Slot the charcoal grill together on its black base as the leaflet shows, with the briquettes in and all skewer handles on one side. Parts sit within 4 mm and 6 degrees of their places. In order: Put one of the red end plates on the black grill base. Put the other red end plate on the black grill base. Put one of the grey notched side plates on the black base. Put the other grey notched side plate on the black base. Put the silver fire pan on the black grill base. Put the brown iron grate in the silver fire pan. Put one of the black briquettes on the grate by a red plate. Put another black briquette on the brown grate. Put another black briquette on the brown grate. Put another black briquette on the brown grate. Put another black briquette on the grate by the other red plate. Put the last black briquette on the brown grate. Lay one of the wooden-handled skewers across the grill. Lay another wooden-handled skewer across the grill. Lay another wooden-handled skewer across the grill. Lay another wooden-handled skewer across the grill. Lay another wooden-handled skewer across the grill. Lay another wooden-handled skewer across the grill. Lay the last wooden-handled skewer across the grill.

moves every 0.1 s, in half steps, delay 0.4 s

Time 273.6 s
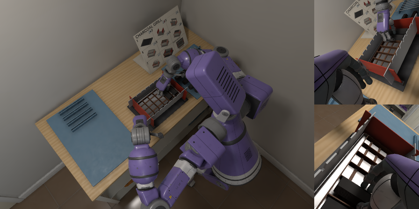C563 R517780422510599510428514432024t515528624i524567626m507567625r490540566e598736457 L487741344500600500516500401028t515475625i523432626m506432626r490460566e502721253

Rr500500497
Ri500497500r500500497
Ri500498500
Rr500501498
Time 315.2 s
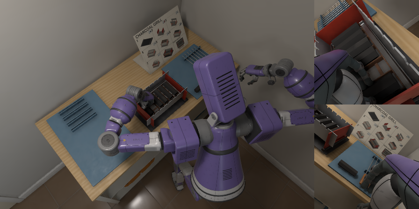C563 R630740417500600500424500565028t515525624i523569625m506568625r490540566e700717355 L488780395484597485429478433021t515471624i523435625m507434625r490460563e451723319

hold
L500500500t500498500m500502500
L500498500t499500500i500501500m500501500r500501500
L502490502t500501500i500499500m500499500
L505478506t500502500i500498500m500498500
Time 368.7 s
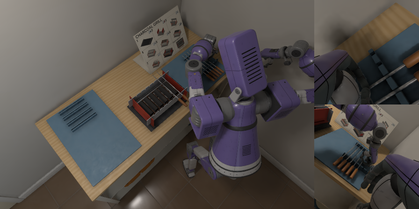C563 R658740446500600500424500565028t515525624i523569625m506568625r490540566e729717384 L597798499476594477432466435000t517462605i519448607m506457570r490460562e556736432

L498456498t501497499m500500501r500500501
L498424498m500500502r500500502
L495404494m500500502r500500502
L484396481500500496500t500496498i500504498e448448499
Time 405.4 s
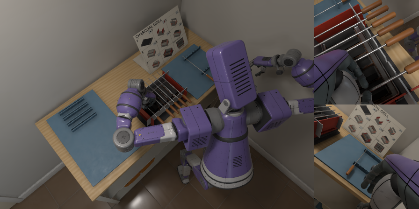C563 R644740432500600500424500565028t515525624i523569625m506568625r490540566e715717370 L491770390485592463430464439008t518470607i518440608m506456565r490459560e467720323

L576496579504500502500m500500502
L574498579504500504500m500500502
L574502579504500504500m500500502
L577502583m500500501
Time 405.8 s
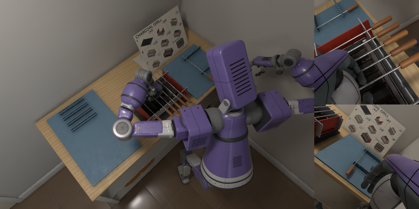C563 R644741432500600500424500565028t515525624i523569625m506568625r490540566e715717370 L504765403484592465430464439009t518470607i518436608m506456572r490459566e465722340

L576502581504500502500
L576500579504500502500e540498602
L576500581504500504500
L574500581506500503500
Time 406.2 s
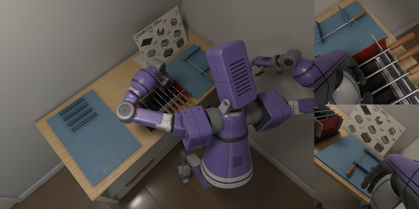C563 R644740432500600500424500565028t515525624i523569625m506568625r490540566e715717370 L520765420482593467430464438008t518469607i518436608m506456574r490460566e468724364

L576502581
L576502581504500502500
L574502579504500504500
L574500579506500503500e576488573
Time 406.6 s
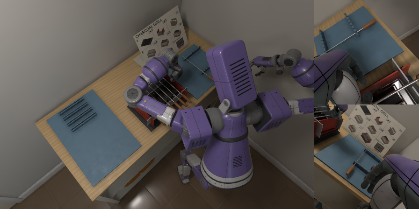C563 R644740432500600500424500565028t515525624i523569625m506568625r490540566e715717370 L536765437480593469431464437008t518469607i518436608m506456574r490460566e478724384

L574500579e579486564
L577502583506500501500
L574512581504500504500
L572522579504502504500
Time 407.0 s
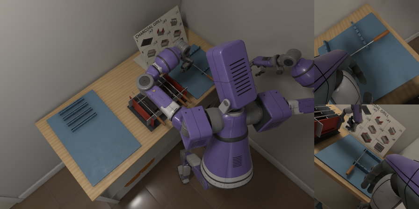C563 R644741432501600500424500565028t515525624i523569625m506568625r490540566e715717370 L552765453478593471432464436008t518469607i518436608m506456574r490460566e493723401

L565542572504502502500
L554562561506500501500
L539582544
L525590530
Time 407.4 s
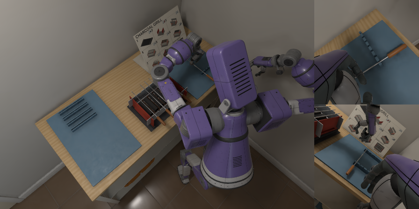C563 R644741432501600500424500565028t515525624i523569625m506568625r490540566e715716370 L568767470476593473432464436008t518469607i518436608m506456574r490460566e514722413

L512580515e526534503
L503560506
L498532502
hold
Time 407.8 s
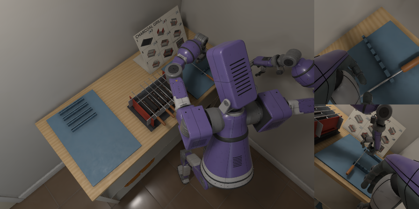C563 R644740432500600500424500565028t515525624i523569625m506568625r490540566e715717370 L577782480475594475433465435008t518469607i518436608m506456574r490460566e529729417

hold
hold
hold
hold
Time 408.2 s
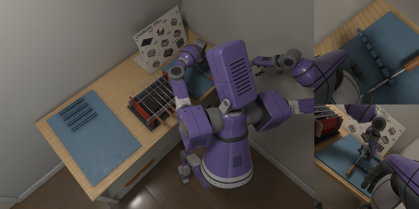C563 R644740432500600500424500565028t515525624i523569625m506568625r490540566e715717370 L578790481475594476433465435008t518469607i518436608m506456574r490460566e531733417

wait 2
L498512500
L500526500
L500536500500500502500
L500534500
L500522500
hold
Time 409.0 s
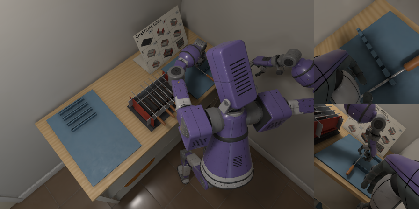C563 R644740432500600500424500565028t515525624i523569625m506568625r490540566e715717370 L577792481475594476433466435008t518469607i518436608m506456574r490460566e531734417

hold
hold
hold
Lt500495500i501505500
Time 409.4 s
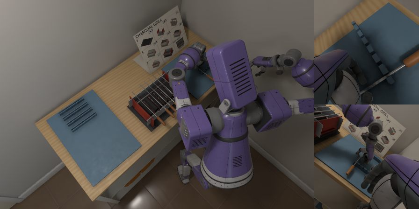C563 R644740432500600500424500565028t515525624i523569625m506568625r490540566e715717370 L577797481475594476433465435008t518469607i518436608m506456574r490460566e532736417

hold
Li501505500
Li500505500
Li500505500
Lt500499500i500505500
Lt500498500i501505500
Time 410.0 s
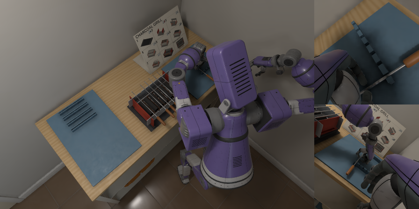C563 R644740432500600500424500565028t515525624i523569625m506568625r490540566e715717370 L577797481475594476433465435002t518465607i518440608m506456574r490460566e532736417

Lt500497500
Lt500501499i500501499
Lt500497497i500504497m500500499r500500499
Lt501492495i501508495m500500497r500500497
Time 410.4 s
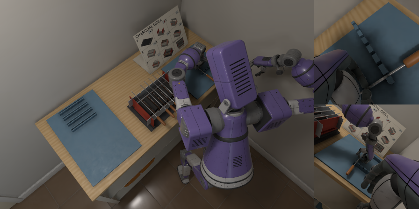C563 R644740432500600500424500565028t515525624i523569625m506568625r490540566e715717370 L577797481475594476433465435000t518464607i519446608m506456574r490460566e532736417

Lt501489494i502510494
Lm500500497r500500497
Lt501489494i502511493m500500497r500500497
Lm500500497
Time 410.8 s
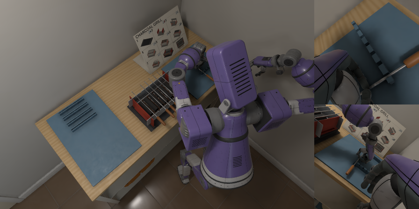C563 R644740432500600500424500565028t515525624i523569625m506568625r490540566e715717370 L577797481475594476433465435000t518463606i519448607m507456573r490460565e532736417

Lm500500497r500500497
Lm500500497
L500488500m500500497r500499497
L500468500
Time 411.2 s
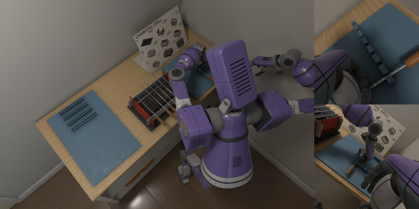C563 R644740432500600500424500565028t515525624i523569625m506568625r490540566e715717370 L577797481475594476433465435000t518462606i520448608m507456569r490459561e532736417

L500440498t501489494m500500497r500499498
L498412496
L489396489500500498500m500499498r500499499e468446499
L476396476502500496500e445448491
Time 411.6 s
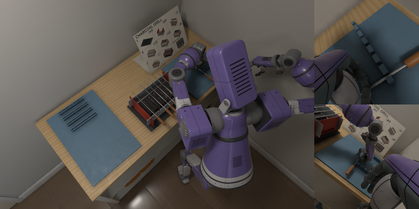C563 R644741432500600500424500565028t515525624i523569625m506568625r490540566e715717370 L578796481475594476433465435000t518462606i520448608m507456565r490459558e531735417

L460406458501500494500e422458480
L444428439501500492500e402474466
L430452427501500492500
L421472417501500490500
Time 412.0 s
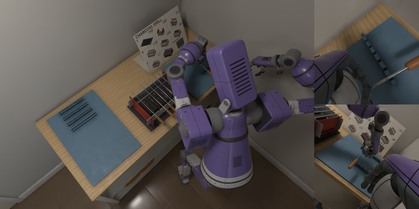C563 R644741432500600500424500565028t515525624i523569625m506568625r490540566e715717370 L576778479475594477432466435000t518462606i520448608m507455563r490458556e524725417

L419488414501500490500
L421498415501500490500
L419502412503500488500e402514407
L419500414503500488500e414510402
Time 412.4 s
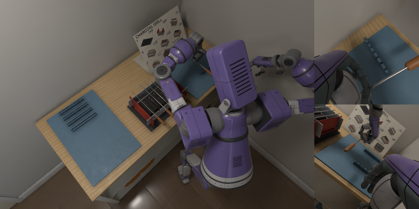C563 R644741432500600500424500565028t515525624i523569625m506568625r490540566e715717370 L564764467480596479431471434000t518462606i520448608m507455562r490457556e502723407

L417502412501500490500e421510391
L419500414501500490500e430506384
L421502413501500488500
L419502416501498488500
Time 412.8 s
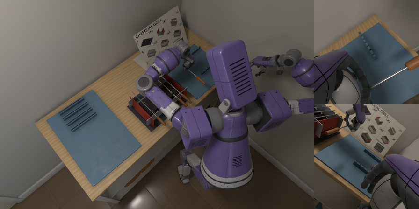C563 R644741432500600500424500565028t515525624i523569625m506568625r490540566e715717370 L548763449488598482429479433000t518462606i520448608m507455562r490457556e482725389

L419502416501498490500
L421500415503500490500
L421500415503500490500
L421500415501500490500
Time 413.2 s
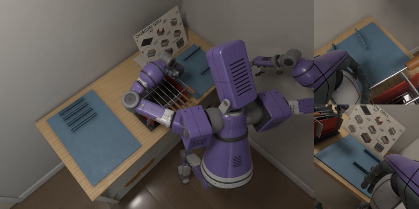C563 R644741432500600500424500565028t515525624i523569625m506568625r490540566e715717370 L531763431496599483427486433000t518462606i520448608m507455562r490457556e468726364

L421502417501500490500
L421506417503500490500t502490494r500499500
L433510428501500492500
L451516449501500494500
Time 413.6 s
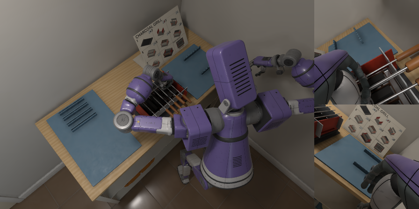C563 R644740432500600500424500565028t515525624i523569625m506568625r490540566e715717370 L514763414503599486427493432000t518462606i520448608m507455562r490457556e465723336

L473514471500500496500
L489508489
L498502498
hold
